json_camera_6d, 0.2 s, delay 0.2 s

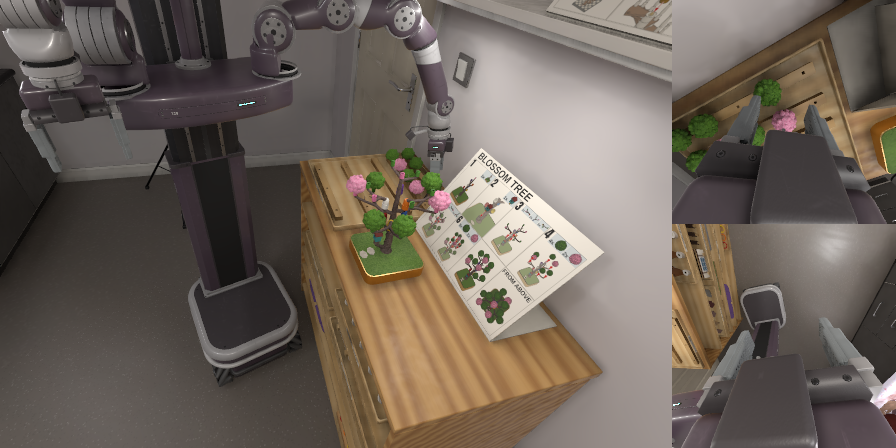R -414 -116 584, -6 76 65, -86 28 -42, 94. L 337 -176 1150, 12 81 58, -38 58 -72, 64. Base. Camera 701, 6 -76 -65
{"right": {"position": [-0.414, -0.116, 0.584], "rotation": [0.501, 0.584, -0.639, -0.863, 0.284, -0.417], "gripper": 0.094}, "left": {"position": [0.337, -0.176, 1.150], "rotation": [0.917, 0.132, -0.377, -0.381, 0.576, -0.724], "gripper": 0.064}, "base": [0.000, 0.000, 0.000]}

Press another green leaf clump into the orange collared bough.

{"right": {"position": [-0.414, -0.116, 0.584], "rotation": [0.501, 0.584, -0.639, -0.863, 0.284, -0.417], "gripper": 0.094}, "left": {"position": [0.351, -0.178, 1.184], "rotation": [0.922, 0.107, -0.371, -0.360, 0.586, -0.725], "gripper": 0.064}, "base": [0.000, 0.000, 0.000]}
